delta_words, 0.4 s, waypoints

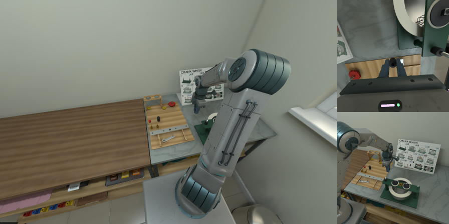R 192 550 549, 0 100 0, 19 0 -98, 19. Base. Head -14 46. Camera 697, 0 72 70, 100 0 0

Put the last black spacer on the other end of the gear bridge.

R right 152 up 45 near 26 ccw 1 close 8 B500500500
